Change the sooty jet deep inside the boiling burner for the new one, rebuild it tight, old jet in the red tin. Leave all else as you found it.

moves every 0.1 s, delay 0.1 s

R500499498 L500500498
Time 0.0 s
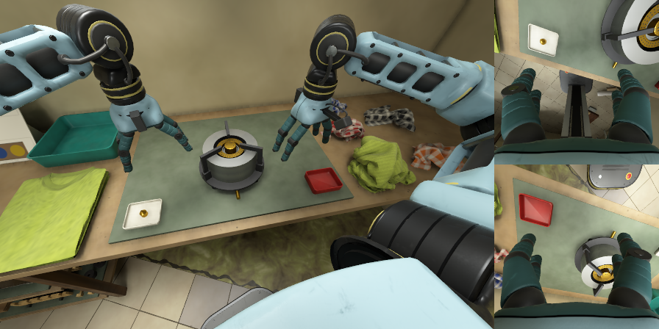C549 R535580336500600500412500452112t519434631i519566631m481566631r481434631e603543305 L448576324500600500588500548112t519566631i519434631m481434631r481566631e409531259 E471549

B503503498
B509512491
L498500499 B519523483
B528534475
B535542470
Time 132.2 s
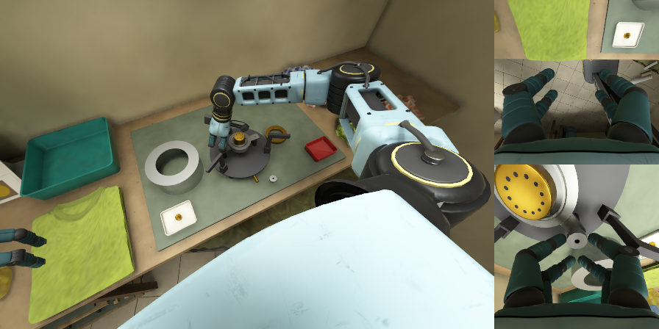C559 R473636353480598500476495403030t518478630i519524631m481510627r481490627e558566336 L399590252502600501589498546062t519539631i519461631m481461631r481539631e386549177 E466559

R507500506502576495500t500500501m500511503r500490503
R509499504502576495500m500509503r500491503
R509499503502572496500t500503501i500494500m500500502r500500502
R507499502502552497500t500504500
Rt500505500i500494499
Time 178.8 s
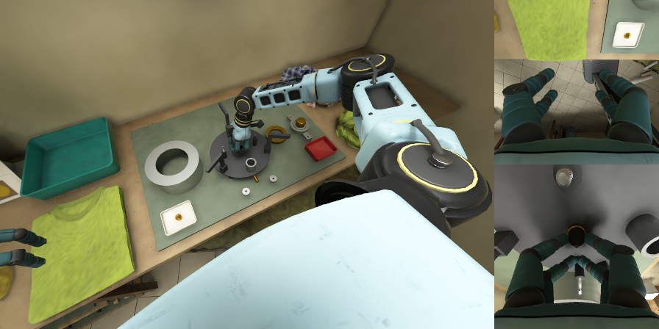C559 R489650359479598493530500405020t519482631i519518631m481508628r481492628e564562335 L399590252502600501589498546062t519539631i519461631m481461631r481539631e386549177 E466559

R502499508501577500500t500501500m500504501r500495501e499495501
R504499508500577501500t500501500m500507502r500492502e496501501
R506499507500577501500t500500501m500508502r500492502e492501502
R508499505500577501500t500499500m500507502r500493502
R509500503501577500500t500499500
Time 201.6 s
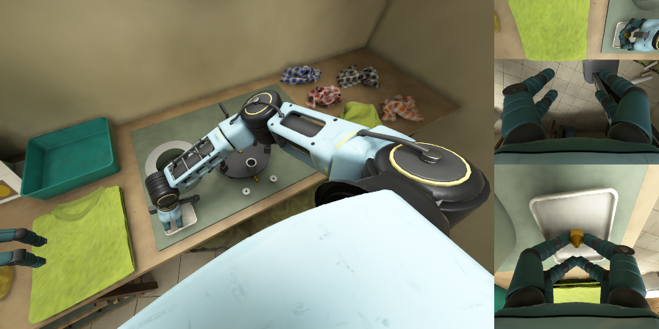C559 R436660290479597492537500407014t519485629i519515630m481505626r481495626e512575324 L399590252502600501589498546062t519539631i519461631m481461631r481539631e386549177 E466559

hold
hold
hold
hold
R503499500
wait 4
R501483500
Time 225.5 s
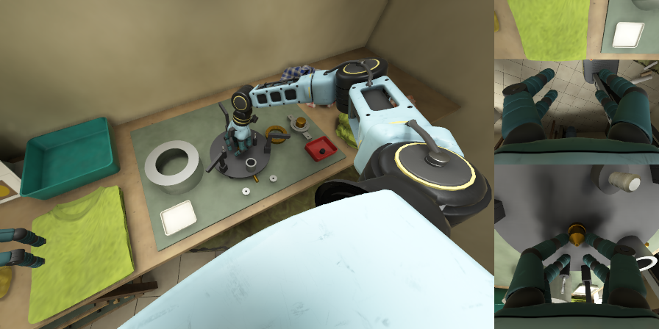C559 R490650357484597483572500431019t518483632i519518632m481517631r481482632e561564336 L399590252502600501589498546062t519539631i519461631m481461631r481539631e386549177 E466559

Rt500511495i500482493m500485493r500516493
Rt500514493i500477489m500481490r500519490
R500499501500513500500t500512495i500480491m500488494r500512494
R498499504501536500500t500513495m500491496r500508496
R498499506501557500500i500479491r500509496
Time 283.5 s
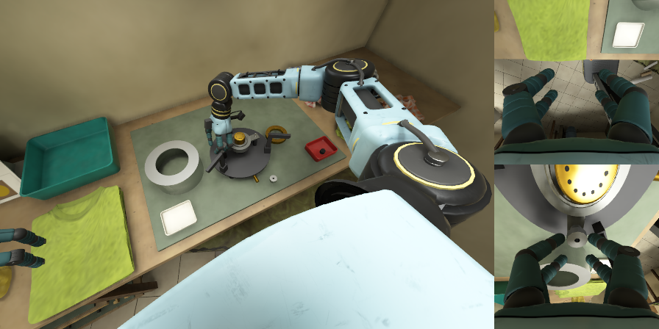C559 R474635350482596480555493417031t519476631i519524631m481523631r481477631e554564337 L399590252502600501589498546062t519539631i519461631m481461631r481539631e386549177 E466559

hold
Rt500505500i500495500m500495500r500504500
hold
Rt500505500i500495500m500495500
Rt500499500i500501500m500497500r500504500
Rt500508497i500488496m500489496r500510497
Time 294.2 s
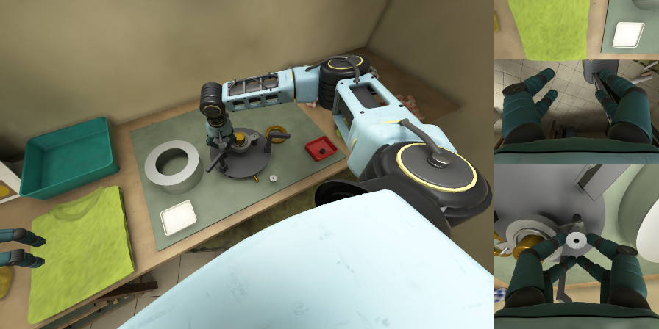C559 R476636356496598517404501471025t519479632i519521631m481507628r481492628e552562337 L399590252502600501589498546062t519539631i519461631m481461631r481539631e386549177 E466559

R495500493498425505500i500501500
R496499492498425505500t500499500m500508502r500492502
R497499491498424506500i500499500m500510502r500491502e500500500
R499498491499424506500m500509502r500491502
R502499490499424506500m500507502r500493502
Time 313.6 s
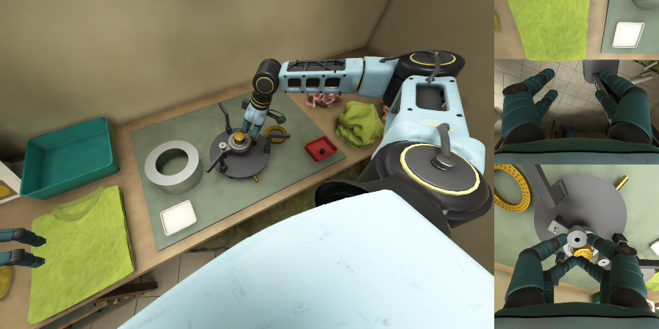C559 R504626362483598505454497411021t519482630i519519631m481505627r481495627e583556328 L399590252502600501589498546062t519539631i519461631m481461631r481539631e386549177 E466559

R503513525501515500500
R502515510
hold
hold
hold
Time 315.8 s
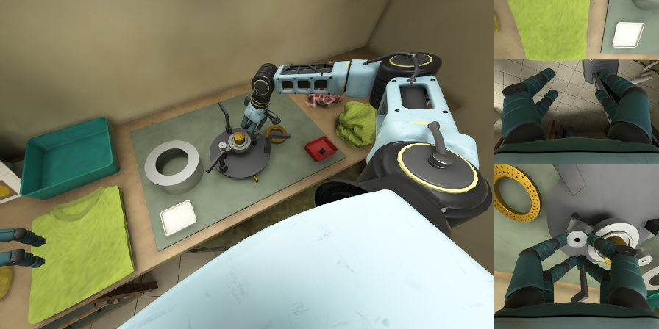C559 R505635371485599508438497421021t519482630i519519631m481505627r481495627e578558331 L399590252502600501589498546062t519539631i519461631m481461631r481539631e386549177 E466559

hold
R501500500500508500500t500517494i500472487m500487493r500513493
R502500501500517500500t500514495i500476490m500491495r500509495
R504500502500529500500t500512496i500479491m500493496r500507496
R506500502501539500500t500511497i500481493m500495498r500505498
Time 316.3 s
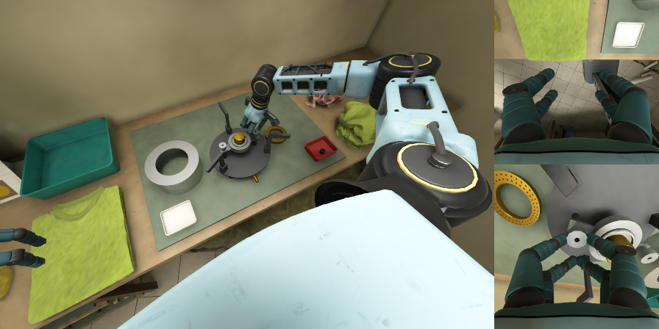C559 R505635371486599510430497429021t518482630i519519631m481506627r481495627e577559331 L399590252502600501589498546062t519539631i519461631m481461631r481539631e386549177 E466559

R507500502501551499500i500482493m500496498r500504498e497497502
R509500502501560499500t500510498i500483494m500497499
R510500500501565498500t500509497i500484494m500498499r500502499
R510500499501567498500t501509497i500486495m500499499r500501499
R509500497501568497500t501507498i500488496m500501500r500499500
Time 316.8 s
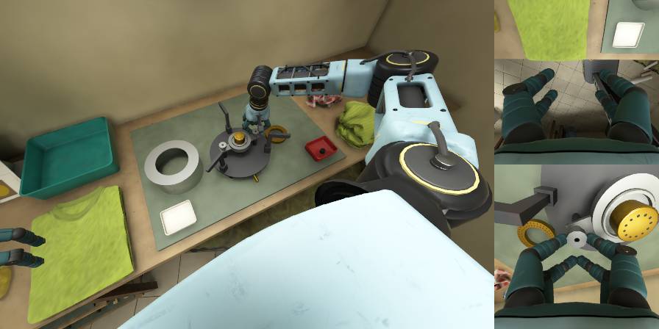C559 R509635372499599517400499498022t518481631i519520631m481507627r481494627e576558332 L399590252502600501589498546062t519539631i519461631m481461631r481539631e386549177 E466559

R509500495501568497500t501506499i500489497m500502501r500498501
R508500493501568496500e481503507
R507500492501568496500t500507498i500488496m500500501e480502507
R505500492501569495500t500506498i500489497m500501500
R503500491501569495500t500504499i500491498m500503501r500497501
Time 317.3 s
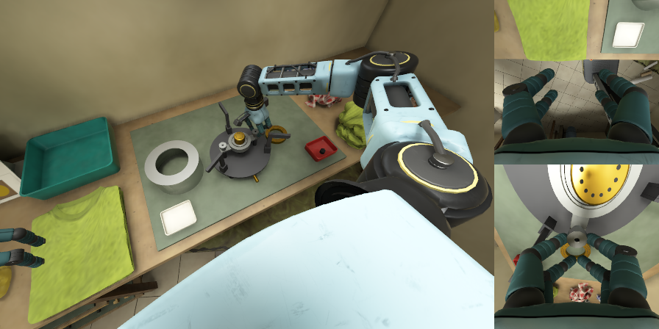C559 R512635370518598509443502582022t519481631i519520631m481509628r481492628e570560334 L399590252502600501589498546062t519539631i519461631m481461631r481539631e386549177 E466559

R502500491500568495500t500503499i500493498m500504501r500496501
R500499490500568495500i500494498m500504501r500496501
R498499491500568495500m500502501e487504503
R497499491500568494500t500506498i500490497m500498499r500502499e488503503
R495499492500568495500t500509497i500486496m500494498r500506498e494503501
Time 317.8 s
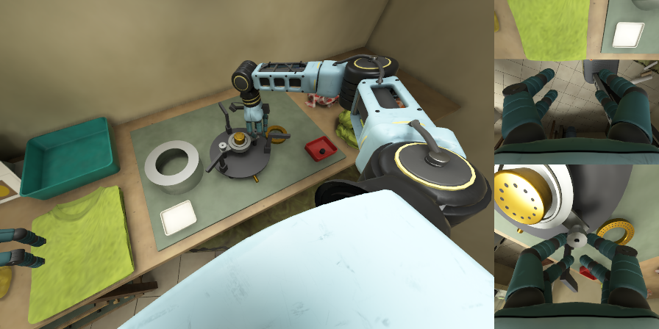C559 R512635366524596487538503592023t519481631i519520631m481512629r481488629e564562335 L399590252502600501589498546062t519539631i519461631m481461631r481539631e386548177 E466559

R495499494500560495500t500507498i500489497r500505498e496504500
R498499498499521498500t500502499i500497499m500501500r500499500e495501501
R503499502498477501500t500498500i500501500m500505501r500495501
R505500505498443503500t500496500i500504500m500508502r500493502
R505500507498429504500t500495500i500505500m500508501r500492501
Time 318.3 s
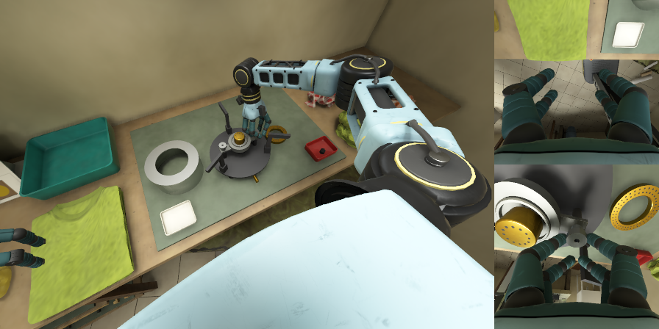C559 R511635365521595477569502572025t519479631i519521631m481511629r481489628e561562336 L399590252502600501589498546062t519539631i519461631m481461631r481539631e386549177 E466559

R504500508498424504500
R503500509497424504500t500499500i500501500m500506501r500493501e507494499
R500500509497424504500i500499500m500506501r500494501e509491499
R498500508497424504500r500495501
R496500507497424504500m500504501r500496501
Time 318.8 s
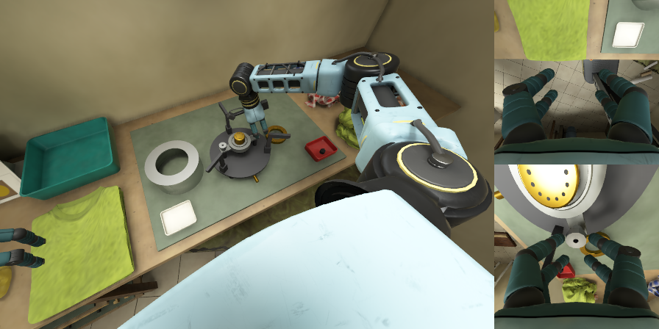C559 R512635370526596502468507595032t519476631i519524631m481521630r481480630e563561336 L399590252502600501589498546062t519539631i519461631m481461631r481539631e386549177 E466559

R494500505497424505500
R493499504497424505500
R492499503497424505500
R492500501497424505500e519495493
R492500499498424505500e518494493
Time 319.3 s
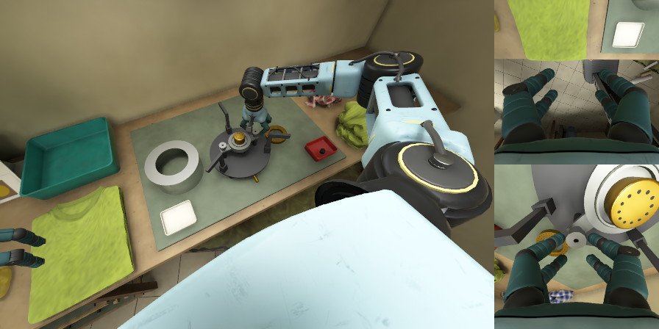C559 R509635372507598518401504514031t519476631i519524631m481523631r481477631e572559333 L399590252502600501589498546062t519539631i519461631m481461631r481539631e386549177 E466559

R492500496498424505500
R493499495498428504500t500505500i500495500m500496500r500504500
R495499496499448503500
Rt500505500i500495500m500495500r500504500
R499500498500489501500t500501500i500499500m500499500r500500501
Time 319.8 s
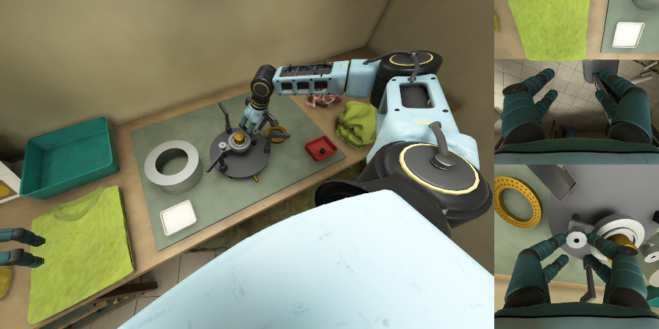C559 R505635371486598511432498427025t519480631i519521631m481520631r481480631e577558331 L399590252502600501589498546062t519539631i519461631m481461631r481539631e386549177 E466559

Rt500508497i500487495m500489496r500511496
Rt500516493i500475489m500478490r500522490
R501499500500504500500t500521490i500469484m500472485r500528485
R503499501501525499500t500520491i500470485m500481490r500519490
R506499502502548497500t500520492m500487493r500514493
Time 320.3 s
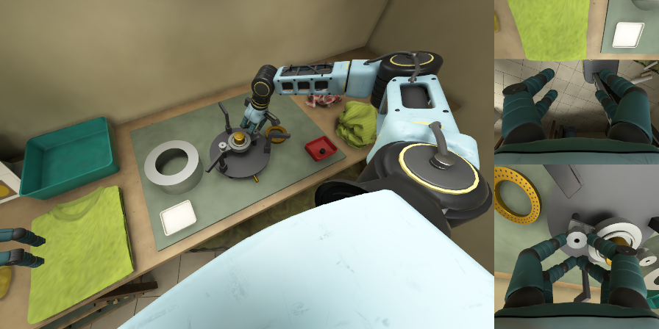C559 R505635371485598510434498425021t519482630i519519630m481505625r481494625e578558331 L399590252502600501589498546062t519539631i519461631m481461631r481539631e386549177 E466559

R508499502502566496500t500518493i500471487m500488494r500513494e488498506
R509499502503574495500i500472487r500512494e482501508
R510498500503576495500t500517493i500473488m500489495r500511495e479500509
R510498498503577495500t500517494i500475489m500490496r500509496
R509498496503576495500t500516494i500476490m500491496
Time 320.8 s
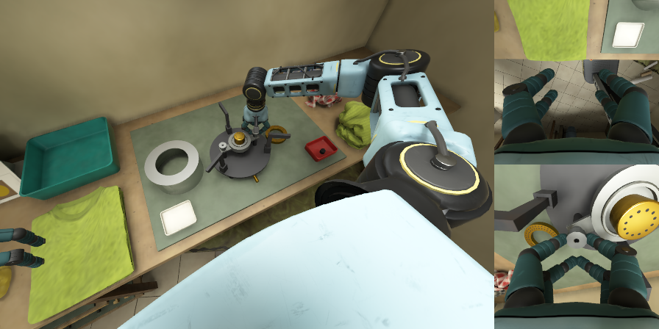C559 R509635372506598518401504510021t518482630i519519630m481506626r481494626e574558333 L399590252502600501589498546062t519539631i519461631m481461631r481539631e386549177 E466559

R508498494503576495500i500477490m500492496r500508496
R507499492503576495500t500514495i500479492m500494497r500506497
R506498491503577495500i500480493m500495498r500505498e478505506
R504499490503577495500t500513495i500482493m500496498r500504498e482505504
R502498490503576495500t500512496i500482494m500497499r500503499e485505503
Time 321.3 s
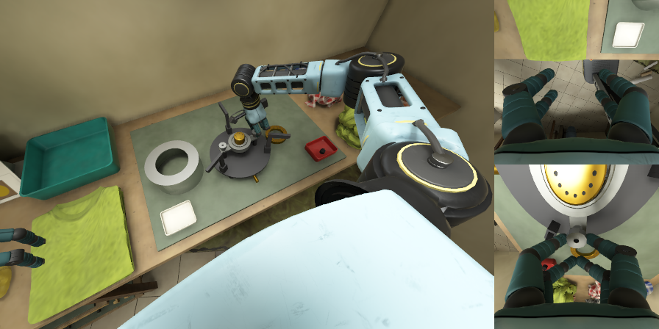C559 R512635369525597503465507593021t518481631i519519630m481506627r481494627e565561335 L399590252502600501589498546062t519539631i519461631m481461631r481539631e386549177 E466559

R500499490503576495500i500483494m500498499e488506502
R498499490502576495500t500511496i500484494r500502499e492505501
R496499491502576495500i500485495m500498499e498505499
R495499493502568496500t500508497i500488496m500499499r500501499e501504499
R498499497501527498500t500503499i500496499m500499500r500501500
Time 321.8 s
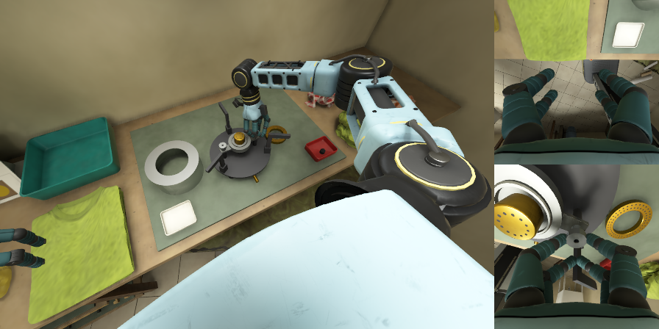C559 R511635365521595478568502574022t518481631i519519631m481507627r481493627e561562336 L399590252502600501589498546062t519539631i519461631m481461631r481539631e386549177 E466559

R503499501500480501500t500499500i500501500m500501500r500499500
R505499504498444503500t500497500i500503500m500503500r500497500
R505500507498429504500t500495500i500504500m500505500r500495500
R504500508497425504500e501494501
R502500508497424504500t500499500m500507501r500493501e506492500
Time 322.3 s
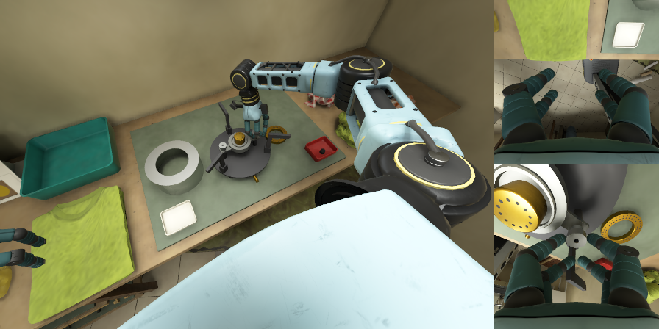C559 R512635367526596486533504594030t518476631i519523631m481510627r481490627e561563336 L399590252502600501589498546062t519539631i519461631m481461631r481539631e386549177 E466559

R500499508497424504500i500500499m500509503r500491503e510492499
R498500508497424505500i500499500m500509503r500491503e515493497
R496500507497424505500i500500501m500508502r500493502
R494500506497424505500m500505501r500495501
R493500504498424504500m500503501r500497501
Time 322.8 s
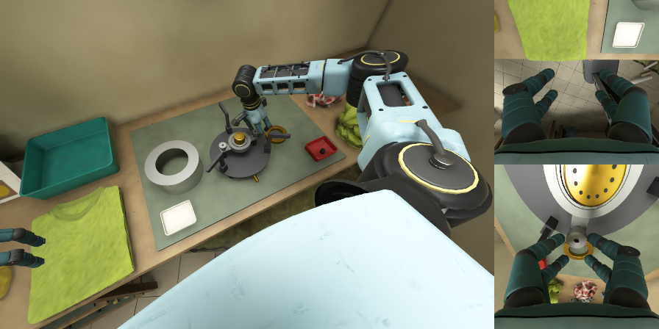C559 R511635371521597511431507572031t518476631i519523631m481521630r481479630e566560335 L399590252502600501589498546062t519539631i519461631m481461631r481539631e386549177 E466559

R492500503498424504500m500502501r500498501
R492500500497424505500e519495493
R492499499497424505500
R492499497497424505500
R493499495498427505500
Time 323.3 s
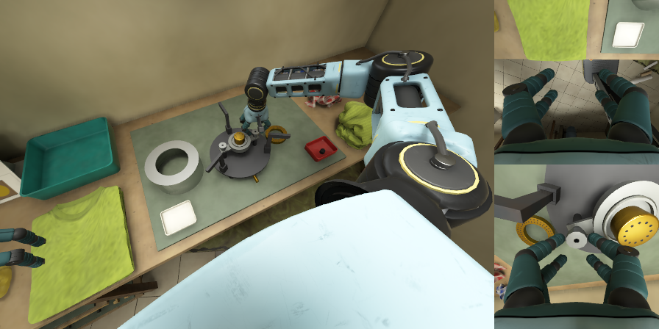C559 R507636372496599517405502470031t518476631i519524632m481524631r481477631e575558332 L399590252502600501589498546062t519539631i519461631m481461631r481539631e386549177 E466559

R495500496499448503500
R498499497500472502500
R499499499500490501500
R500499499
hold
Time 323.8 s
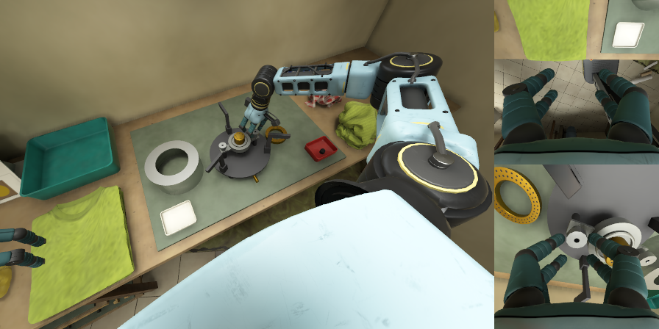C559 R505635371485598510436498423031t518476631i519524632m481524631r481477631e578558331 L399590252502600501589498546062t519539631i519461631m481461631r481539631e386549177 E466559

hold
Rt500505500i500494499m500495500r500505500
hold
Rt500505500i500494500m500495500r500505500
Rt500503499i500494498m500495498r500505498
Rt500511496i500481493m500484494r500516494
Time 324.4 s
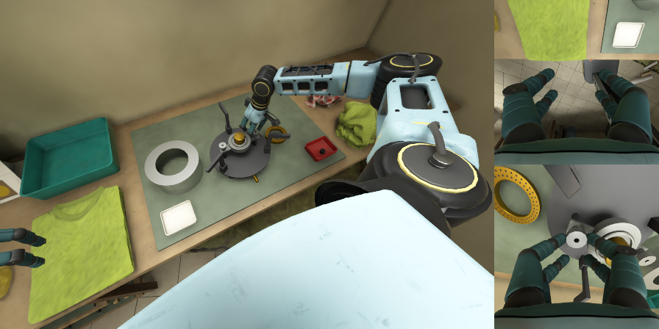C559 R505635371485598510436498423025t518479631i519521632m481519631r481481631e578558331 L399590252502600501589498546062t519539631i519461631m481461631r481539631e386549177 E466559

Rt500519492i500471486m500474487r500526487
R502500500501513499500t500520491i500469484m500476487r500524487
R504499502501536497500t500521491i500469484m500484491r500516491
R507499503502558496500t500519492i500471486m500487493r500514493e490498505
R509499502503571496500t500518493m500487494r500513494e485500507
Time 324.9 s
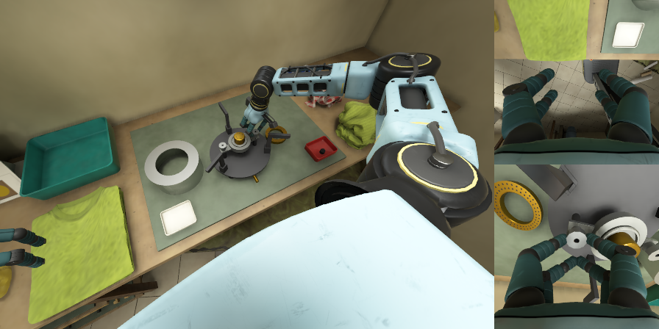C559 R506636371489599513420499440021t518481630i519519631m481505626r481495626e577559331 L399590252502600501589498546062t519539631i519461631m481461631r481539631e386549177 E466559

R510499501504575495500i500472487m500488494r500512494e482500508
R510499499503576495500t500517494i500473488m500488495e480502508
R510499497503576495500i500474489m500490495r500510495e478505508
R509499495503577495500t501516494i500476489m500491495r500509495e476505508
R508499493503577495500t501515495i500477491m500492496r500508496e477505507
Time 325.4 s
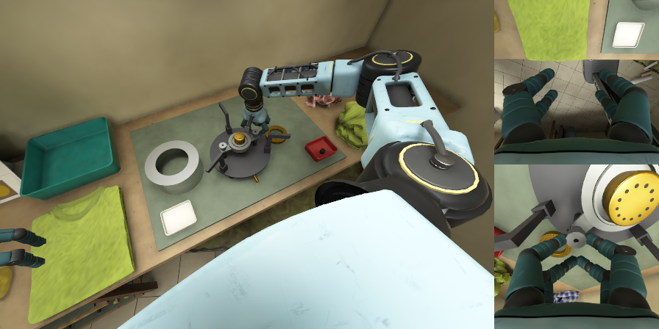C559 R510636372513598516409506542021t518481631i519519631m481506627r481495626e571559334 L399590252502600501589498546062t519539631i519461631m481461631r481539631e386549177 E466559

R507498492503576495500t500513495i500479492m500494497r500506497e478505506
R505499491503576495500t500513496i500481493m500495498r500505498e480505505
R503499490503576495500t500512496i500482493m500496498r500504498
R501499489503576495500i500483494
R499499489503576495500t500511496m500497499r500503499
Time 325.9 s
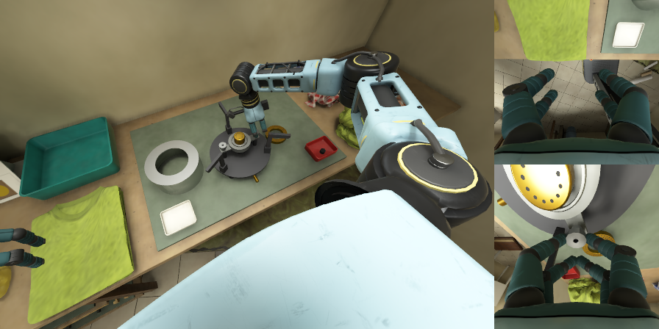C559 R512635368527596495497506600022t518481631i519519631m481506627r481494627e563560336 L399590252502600501589498546062t519539631i519461631m481461631r481539631e386548177 E466559

R497499490503576495500i500484494m500498499r500502499
R495499491502576495500i500484495e498504500
R497499494501550497500t500505499i500492498m500499500r500501500
R501499499500503500500t500499500i500499500m500499500r500501500
R504500503499459502500t500498500i500502500m500502500r500498500
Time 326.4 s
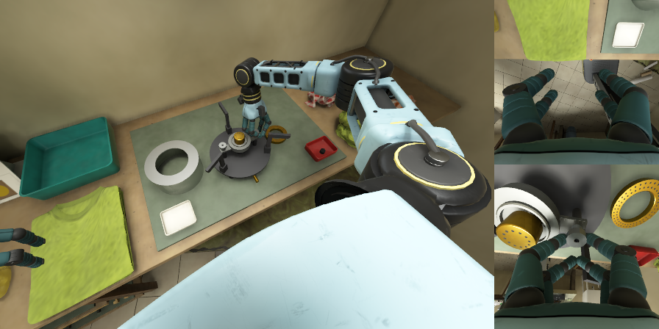C559 R511635365518595475580501560023t518480631i519519631m481507627r481493627e562563336 L399590252502600501589498546062t519539631i519461631m481461631r481539631e386549177 E466559

R505500506498434504500t500496500i500504500m500504500r500496500
R504500507497426504500t500496500i500504500m500504500r500496500e499495501
R503500508497424504500e504493500
R501500509497424504500t500501500i500500499m500508502r500491502e508493499
R499500508497424504500t500501500m500510503r500490503e511495498
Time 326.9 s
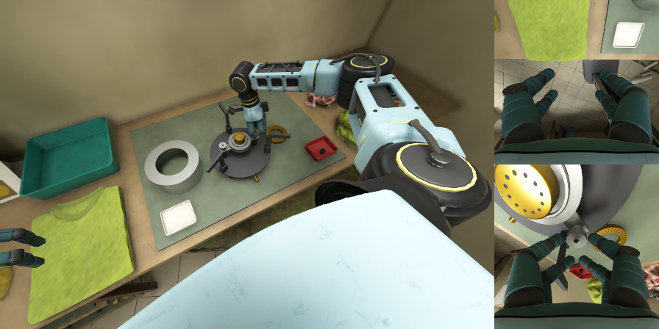C559 R513635368528596494500506600033t518475631i519524631m481511628r481489628e562562336 L399590252502600501589498546062t519539631i519461631m481461631r481539631e386549177 E466559

R497500508497424505500m500510503r500490503e515493497
R495500507497424505500i500501500m500507502r500493502
R494500505497424505500
R492499503498424505500m500503501
R492500501498424505500m500502500r500498500
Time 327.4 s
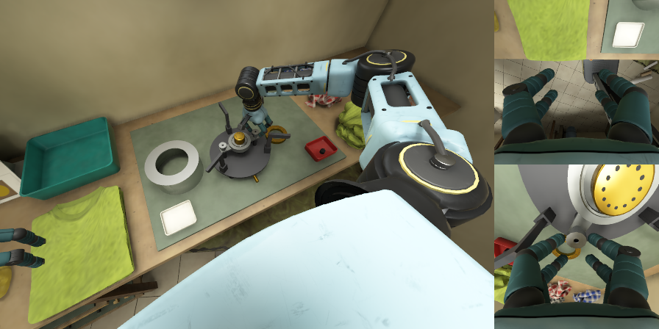C559 R510636372514598515411506545031t518476631i519524631m481522631r481478631e569559335 L399590252502600501589498546062t519539631i519461631m481461631r481539631e386549177 E466559

R491500499498424505500
R492500498497424504500e515495494
R492499496497424504500
R494499496498437504500t500505500i500496500m500495500r500505500
R496499496499460503500
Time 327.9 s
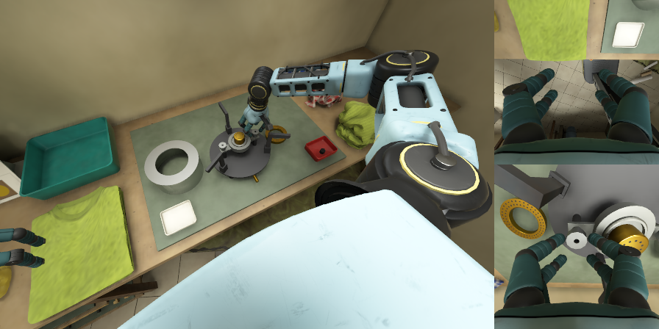C559 R506636371490599513419500441031t518477631i519524631m481524631r481476631e576558332 L399590252502600501589498546062t519539631i519461631m481461631r481539631e386549177 E466559

R499499498t500505500
Rt500499500i500499500m500496500r500504500
Rt500508497i500489496m500490496r500510496
Rt500516494i500477491m500479491r500521491
Rt500522490i500469485m500473485r500527485
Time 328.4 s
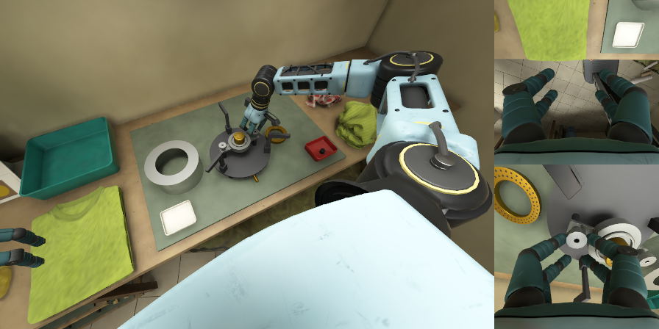C559 R505636371485598510436498423024t519480631i519520630m481514629r481486629e577558331 L399590252502600501589498546062t519539631i519461631m481461631r481539631e386549177 E466559

Rt500518492i500474488m500483491r500517491
R502499500501513499500t500511496i500483494m500497499r500503499
R504499501501536498500t500507498i500489496m500503501r500497501
R506499502502558496500m500502501r500498501
R508499502503571496500t500508498i500487496r500500501
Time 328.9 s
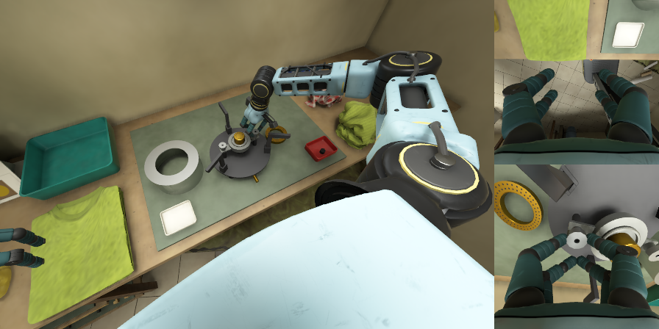C559 R506636371489599513420499440022t519481630i519520630m481507626r481493626e577558331 L399590252502600501589498546062t519539631i519461631m481461631r481539631e386549177 E466559

R509499501503575495500t500510497i500484495m500496499r500504499e482500508
R510499500503576495500t500513495i500482493m500493497r500507497
R510499498503577495500t500514495i500480492m500492496r500508496
R509498496504577495500t500515494i500479491m500492495r500508495
R508498494504577495500t500518494i500476490m500489495r500511495
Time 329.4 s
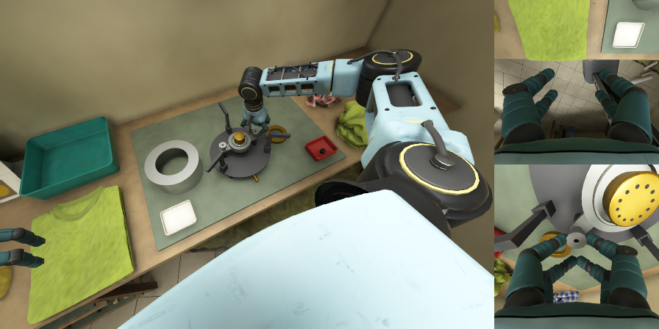C559 R510635372514598515409506542021t518481631i519519630m481506626r481494626e571559334 L399590252502600501589498546062t519539631i519461631m481461631r481539631e386549177 E466559

R507498492504576495500e478504506
R505499491503576495500t500517494i500477491m500490496e479505505
R503499490503576495500t500516494i500479492m500492496r500508496e482504504
R501499490503576495500t500513495i500482494m500495498r500505498e487506502
R500499490503576495500t500511496i500485495m500498499r500502499e492504501
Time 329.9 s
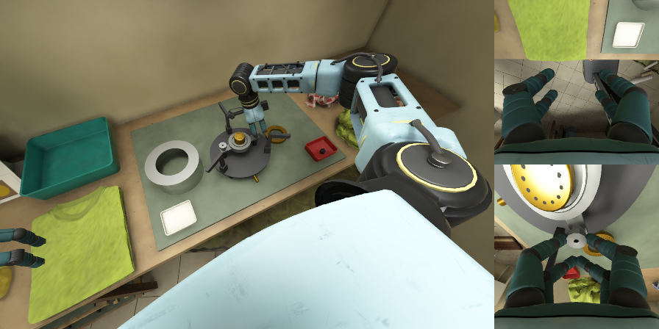C559 R512635368528596495497506600021t518482631i519519630m481506627r481494627e563561336 L399590252502600501589498546062t519539631i519461631m481461631r481539631e386549177 E466559

R498499491503576495500t500510497i500487496m500499500r500501500
R496499492503576496500t500509497i500488496m500501500r500499500
R497499495502550497500t500504499i500494499
R501499499500503500500t500500499i500499500m500499500r500501500
R505500503498460502500t500498500i500502500m500501500r500499500
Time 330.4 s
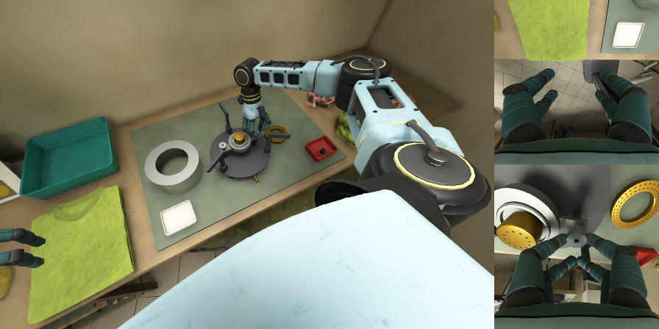C559 R511635365518595475580501560023t518481631i519520631m481507627r481492627e562563336 L399590252502600501589498546062t519539631i519461631m481461631r481539631e386549177 E466559

R506500505498435504500t500497500i500504500m500503500r500497500e498497501
R505500507497426504500t500496500i500506500m500510501r500490501e500494501
R503500508497424505500t500496500i500506500m500512503r500488503e505493500
R501500509497424505500t500499500i500501500m500511503r500489503e508494499
R498500508497424505500i500498500m500508502r500492502e512493498
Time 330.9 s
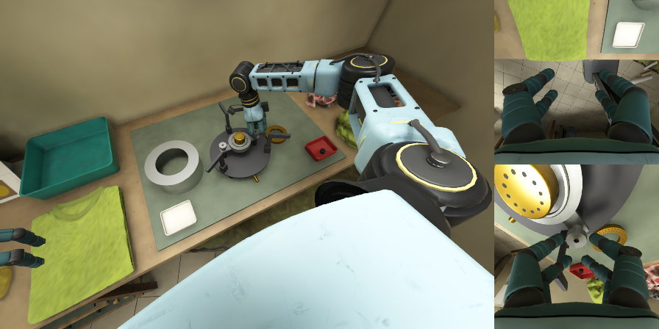C559 R513635368527596494501506600035t518475631i519526631m481517629r481483629e562562336 L399590252502600501589498546062t519539631i519461631m481461631r481539631e386549177 E466559

R496500508498424504500m500505501
R495500507498424504500m500503501
R494499505498424504500r500498501
R493500503497424505500
R492500501497424505500m500501500r500499500e520494493
